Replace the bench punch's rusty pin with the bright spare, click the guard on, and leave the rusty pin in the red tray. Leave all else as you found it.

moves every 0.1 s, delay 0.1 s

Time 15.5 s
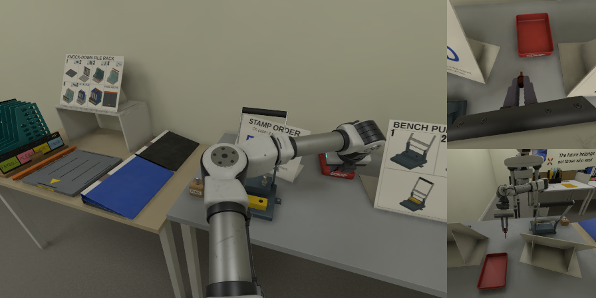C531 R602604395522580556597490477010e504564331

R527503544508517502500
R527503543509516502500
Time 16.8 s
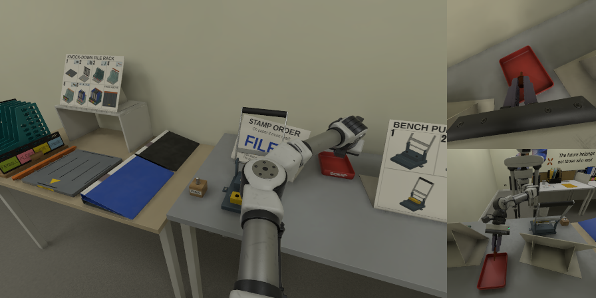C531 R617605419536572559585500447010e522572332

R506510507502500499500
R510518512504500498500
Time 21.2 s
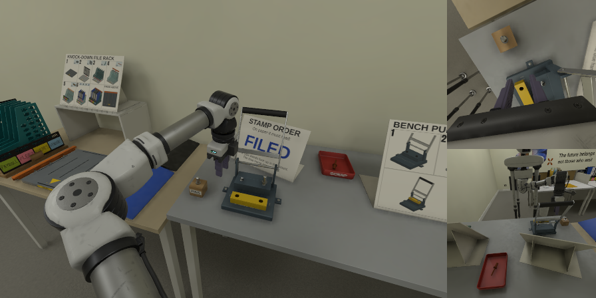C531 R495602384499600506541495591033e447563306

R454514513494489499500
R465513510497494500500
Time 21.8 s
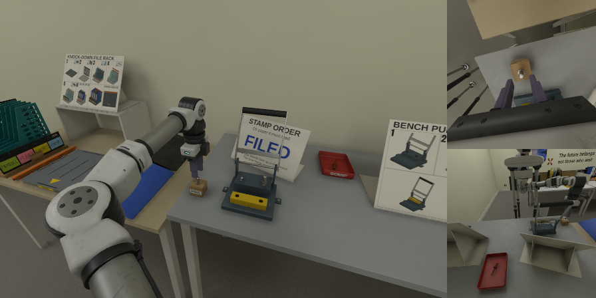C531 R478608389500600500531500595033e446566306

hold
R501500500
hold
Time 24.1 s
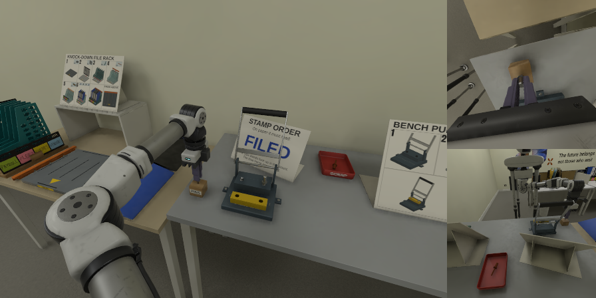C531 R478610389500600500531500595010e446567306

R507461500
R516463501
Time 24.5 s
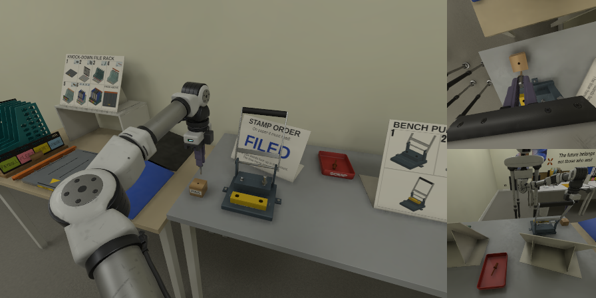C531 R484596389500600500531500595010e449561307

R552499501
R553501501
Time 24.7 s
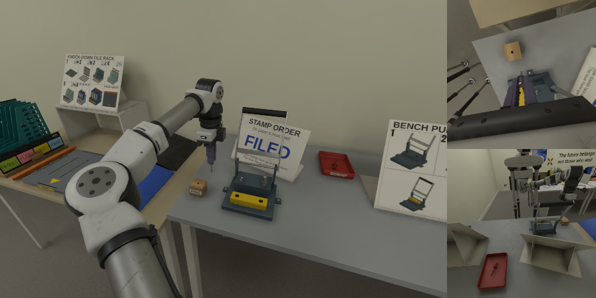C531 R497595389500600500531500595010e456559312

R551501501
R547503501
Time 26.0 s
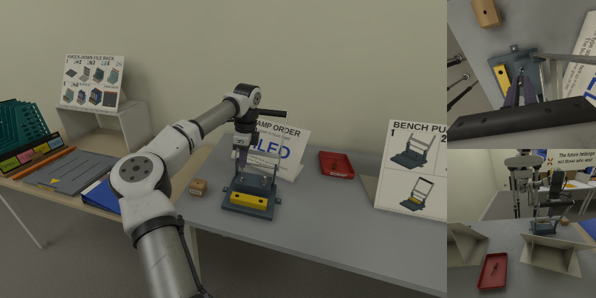C531 R518599389500600500531500595010e465560319

R500511501
R500510500
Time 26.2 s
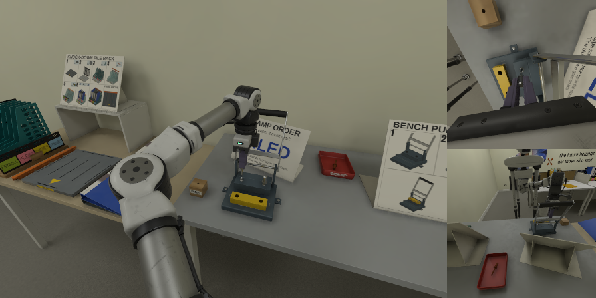C531 R518601390500600500531500595010e464562319

R500510499
R500511500
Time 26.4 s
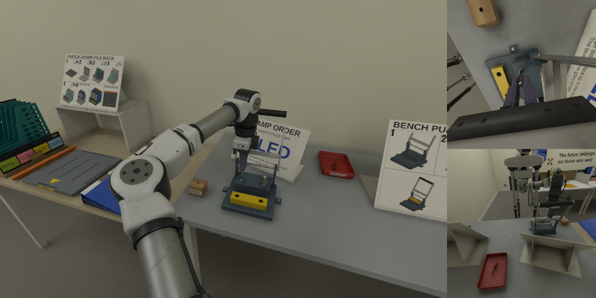C531 R518604390500600500531500595010e464563319

R500513500
R500514500
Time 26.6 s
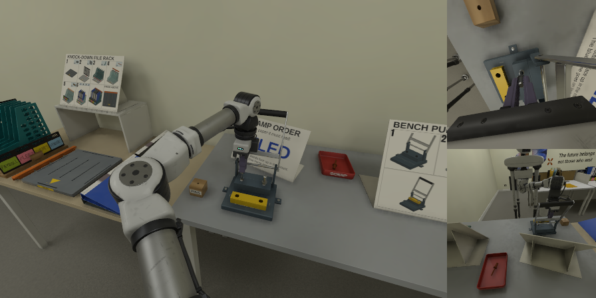C531 R518606390500600500531500595010e463564319

R500513500
R500510500
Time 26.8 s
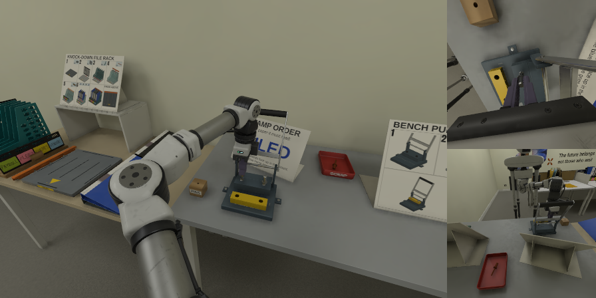C531 R518609390500600500531500595010e463565319

R500506500
hold
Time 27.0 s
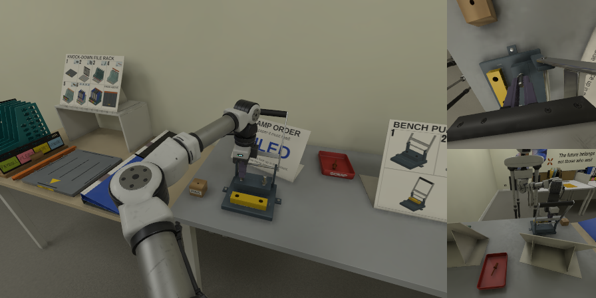C531 R518611390500600500531500595010e463566319

hold
R500501500500500500518
hold
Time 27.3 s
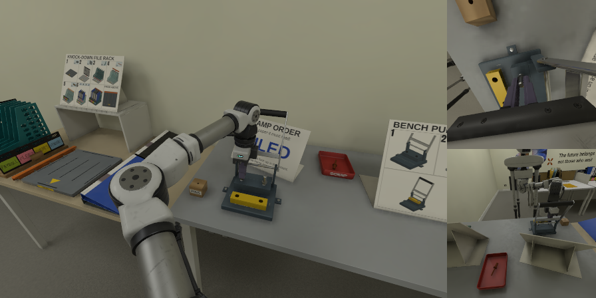C531 R518611390500600500531500595010e463566319

hold
hold
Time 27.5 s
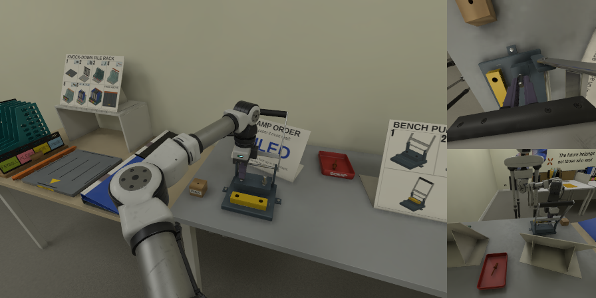C531 R518612390500600500531500595026e463566319

hold
hold
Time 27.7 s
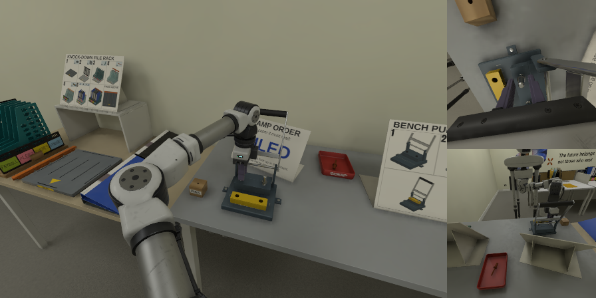C531 R518612390500600500531500595028e463566319

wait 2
R500493500
R500484498500500500504
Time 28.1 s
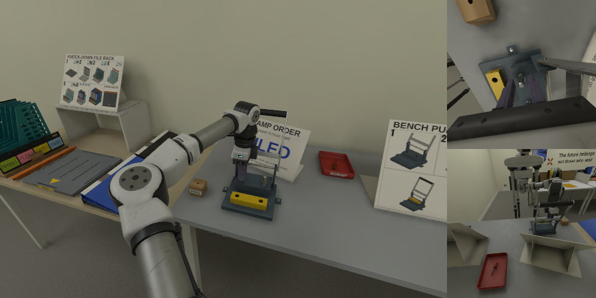C531 R518612390500600500531500595028e463566319

R502476491
R504474482500500500514
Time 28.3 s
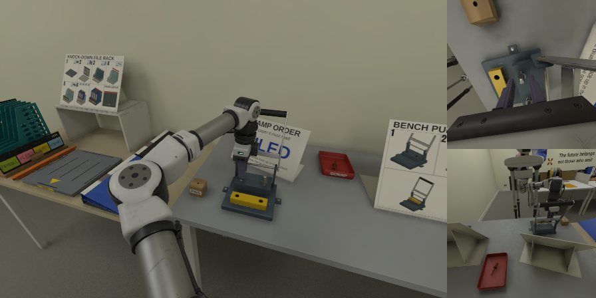C531 R518606388500600500531500595032e463563318

R506483468
R508498459500500500504
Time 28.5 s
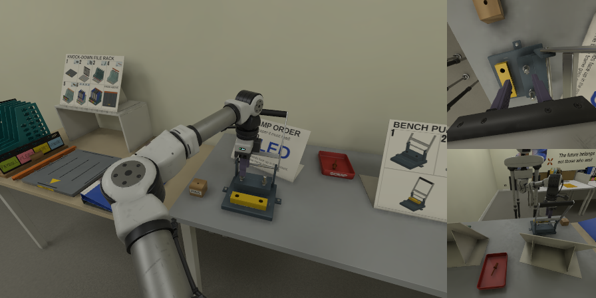C531 R520602381500600500531500595042e460561316

R508517465
R506530476
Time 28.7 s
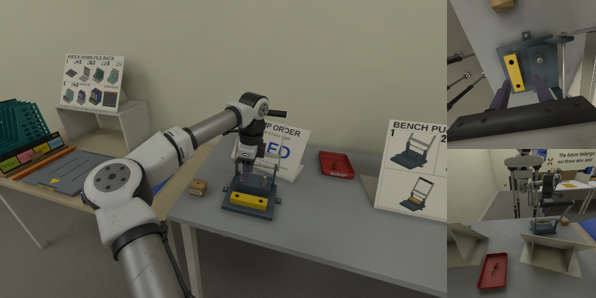C530 R521603375500600501531499595046e457560314

R503529488
R501521496
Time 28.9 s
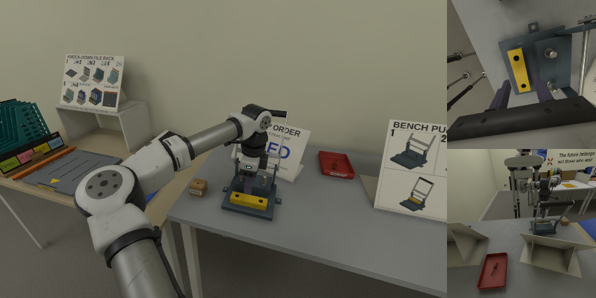C531 R522611370500600500531500595046e454564312

R500510499
R500503500
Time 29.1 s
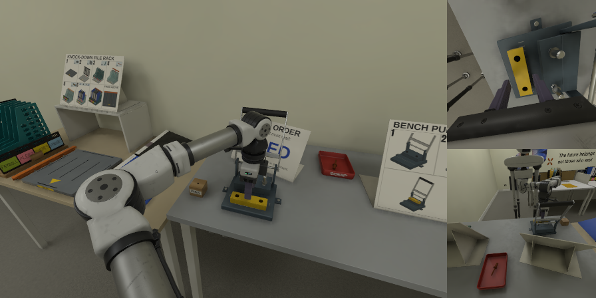C531 R522614370500600500531500595046e453565312

hold
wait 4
R500505500
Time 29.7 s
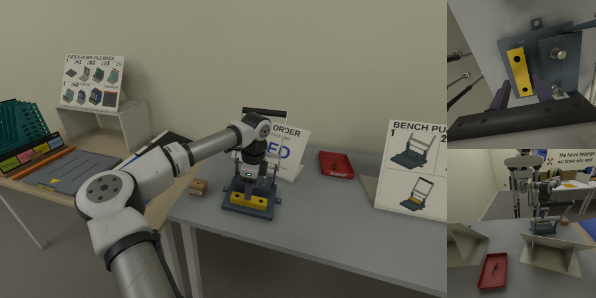C531 R522614370500600500531500595046e453565312

R500511500
R500516500
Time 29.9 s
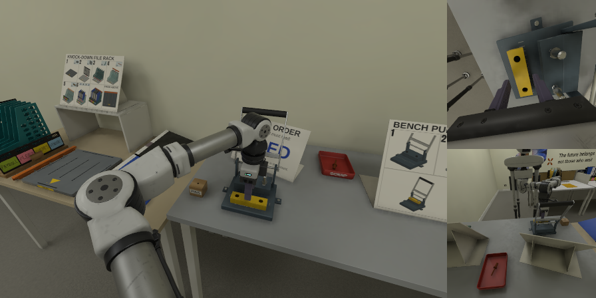C531 R522615370500600500531500595046e453566312

R500518500
R500516500
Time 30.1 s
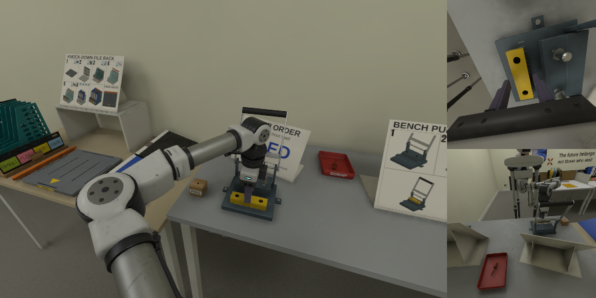C531 R522619370500600500531500595046e453568313

R500512500
R500506500
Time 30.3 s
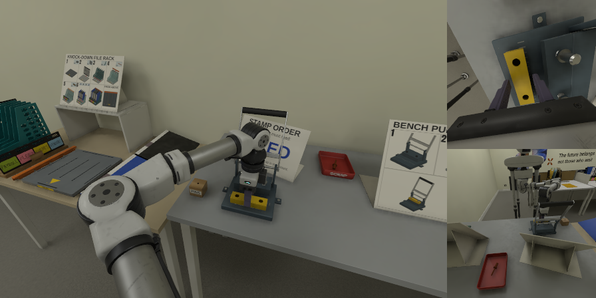C531 R522622370500600500531500595046e452570313

R500502500
hold
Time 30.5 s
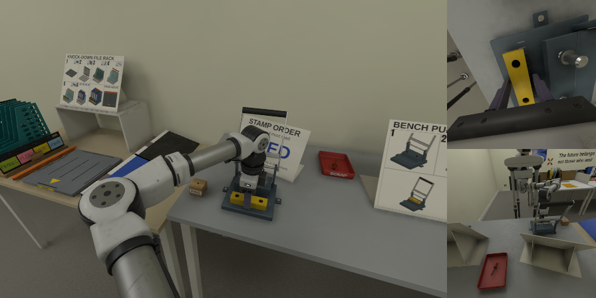C531 R522623370500600500531500595046e452570313

R500500500500500500460
R500500500500500500460
R500500500500500500460
hold
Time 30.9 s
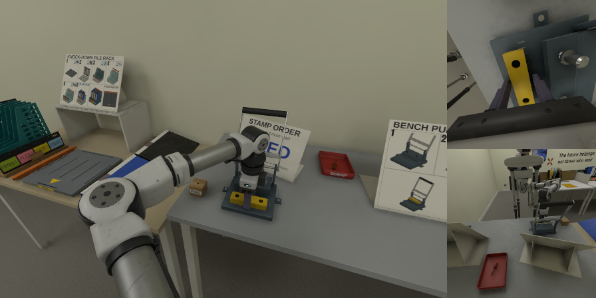C531 R522624370500600500531500595046e452570313

R500500500500500500460
hold
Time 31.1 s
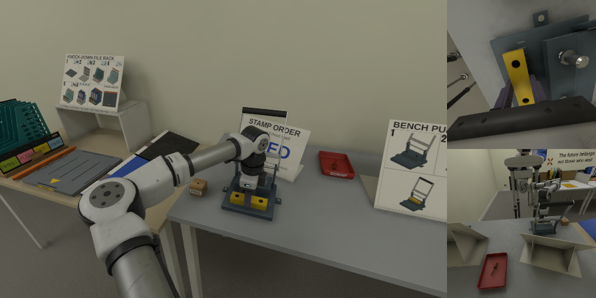C531 R522624370500600500531500595033e452570313

hold
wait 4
R500492500
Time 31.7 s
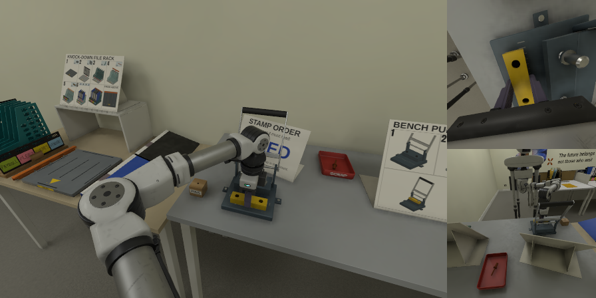C531 R522624370500600500531500595033e452570313

R500483500
R499469500
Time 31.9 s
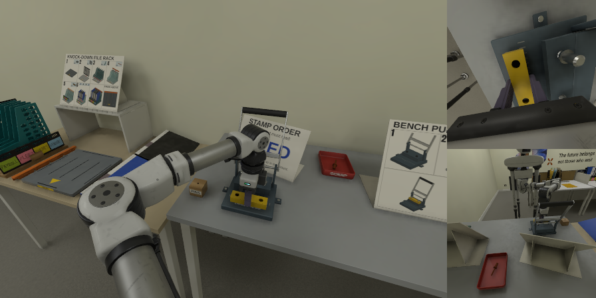C531 R522620370500600500531500595033e453568313

R500459502
R502456509
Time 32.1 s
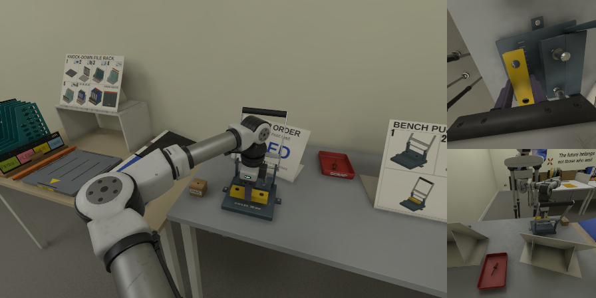C531 R522611370500600500531500595033e454564312

R506461518
R510477530
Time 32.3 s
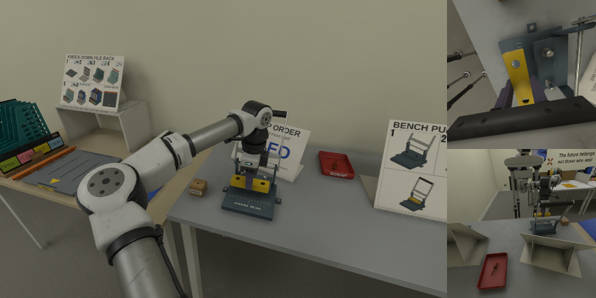C530 R523604373500600500531500595033e455562313

R512493537
R509506529
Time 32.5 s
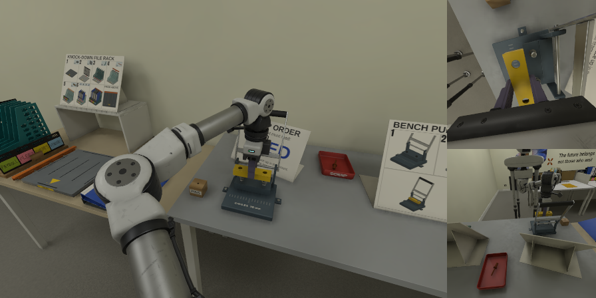C531 R526600382500600499531500595033e464560318

R505511516
R502508506
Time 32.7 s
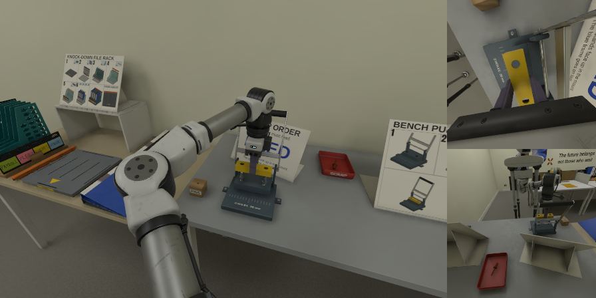C531 R527602386500600500531500595033e467561320

hold
hold
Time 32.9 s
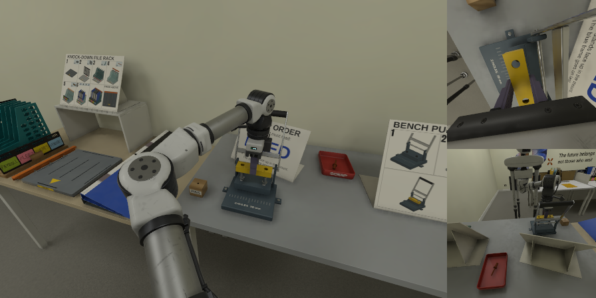C531 R527603386500600500531500595033e467561320

hold
R500504500
R500508500
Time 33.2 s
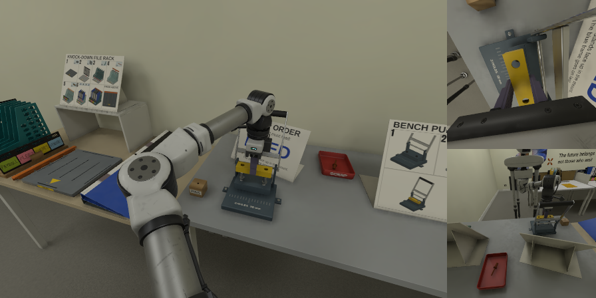C531 R527603386500600500531500595033e467561320

R500513500
R500516500
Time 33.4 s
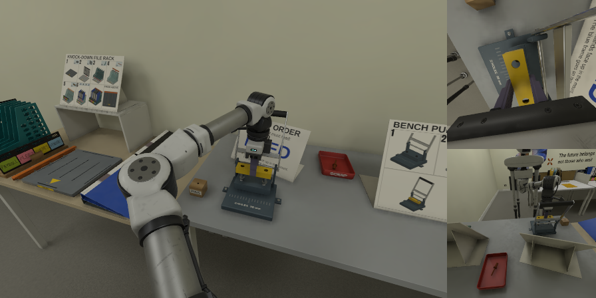C531 R527605386500600500531500595033e467563321

R501517500
R501517500
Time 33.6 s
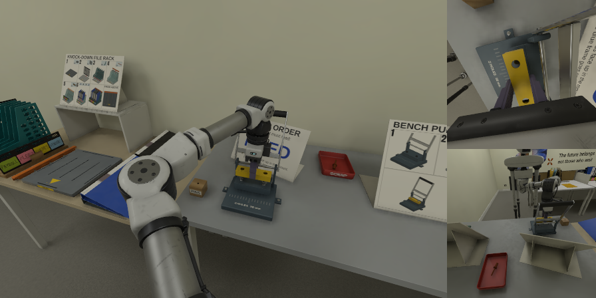C531 R527609386500600500531500595033e466564321

R500515500
R500514500
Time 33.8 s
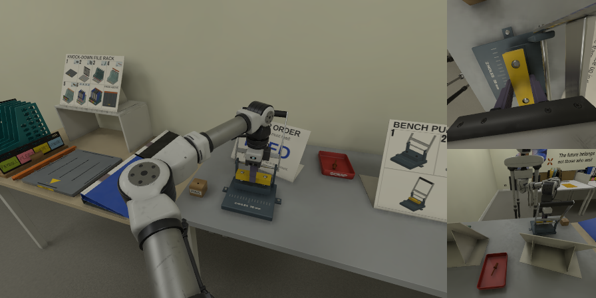C531 R527613386500600500531500595033e466566321

R500512500
R500511499
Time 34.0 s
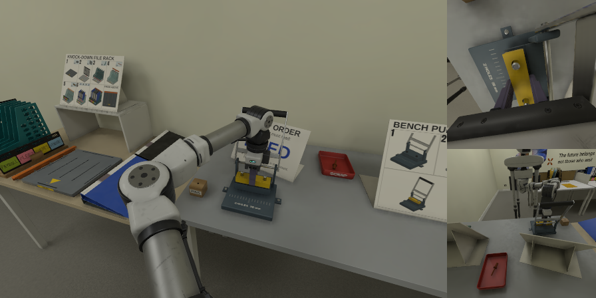C531 R527615387500600500531500595033e466567321

R500515499
R500518499
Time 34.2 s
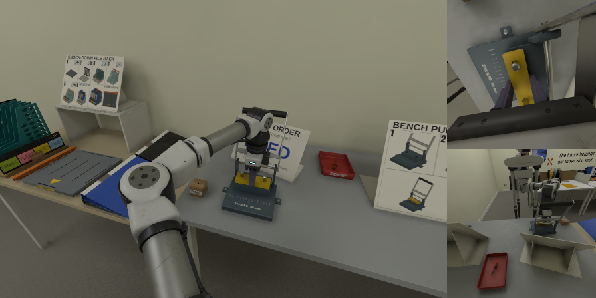C530 R528615387500600501531499595033e466567322

hold
R500518499
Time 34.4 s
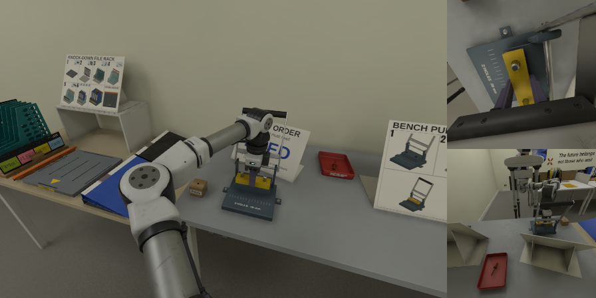C530 R528616387500600501530499595033e466568322

hold
hold
R500513498
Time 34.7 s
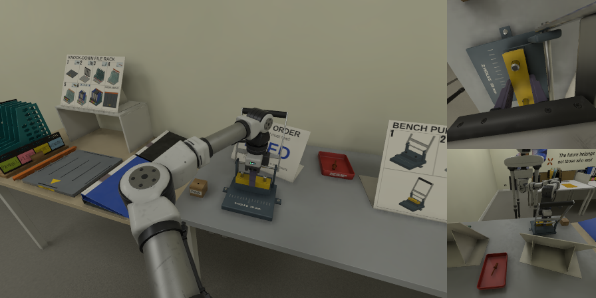C530 R528616387500600501530499595033e466568322

R500508498
R500502498
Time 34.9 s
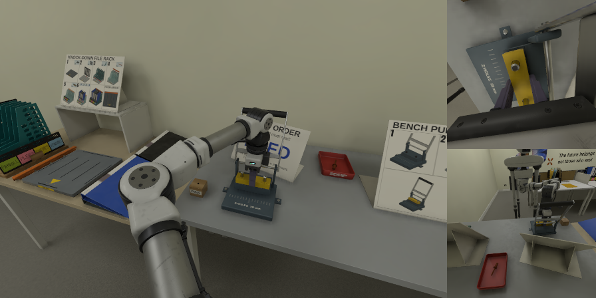C530 R528615387500600501530499595033e465567321

R500498498
R500497498
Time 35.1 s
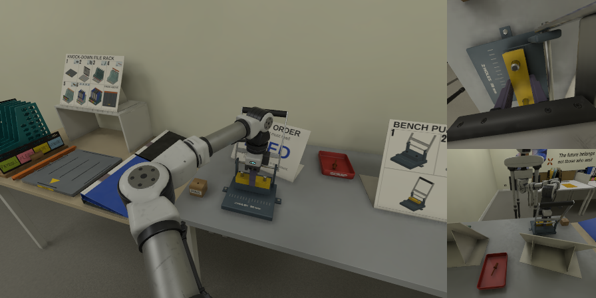C531 R527615387500600501530499595033e465567321

hold
hold
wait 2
